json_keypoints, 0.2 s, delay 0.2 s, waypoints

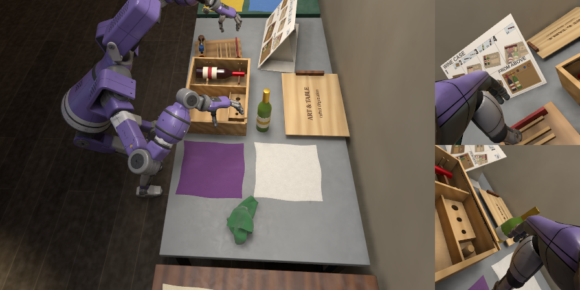R 536 -290 159, 30 -15 -94, 89 39 22, 96, tips 15 -11 123, 21 105 124, 4 105 125, -12 105 122. L 619 271 171, 7 -1 -100, -100 7 -7, 60, tips 15 -9 124, 21 -85 125, 4 -84 125, -13 -86 122. Base. Camera 452 -1133 1202, 2 56 -83, 99 -10 -4
{"right": {"points": [499.8, -272.1, 271.7, 484.2, -312.8, 145.8, 587.8, -267.6, 171.7], "thumb": [15.0, -10.9, 123.1], "index": [21.1, 104.6, 124.3], "middle": [3.9, 104.9, 125.3], "ring": [-12.5, 104.8, 121.7]}, "left": {"points": [610.9, 271.6, 290.5, 579.1, 273.7, 168.1, 659.1, 268.0, 173.6], "thumb": [15.2, -9.1, 124.3], "index": [20.6, -84.7, 125.4], "middle": [4.1, -84.4, 125.3], "ring": [-12.6, -85.6, 122.1]}, "base": [0.0, 0.0, 0.000]}

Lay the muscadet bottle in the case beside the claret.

{"right": {"points": [492.6, -269.9, 266.9, 501.8, -323.5, 145.1, 591.6, -257.9, 178.4], "thumb": [15.0, -9.9, 124.1], "index": [21.1, 103.6, 125.3], "middle": [3.9, 104.0, 125.3], "ring": [-12.5, 104.6, 121.7]}, "left": {"points": [611.9, 271.2, 290.6, 579.1, 273.4, 168.3, 659.8, 267.6, 173.4], "thumb": [15.1, -9.0, 124.1], "index": [20.7, -84.5, 125.4], "middle": [4.0, -84.6, 125.3], "ring": [-12.6, -85.8, 122.1]}, "base": [-0.3, 0.0, 0.000]}
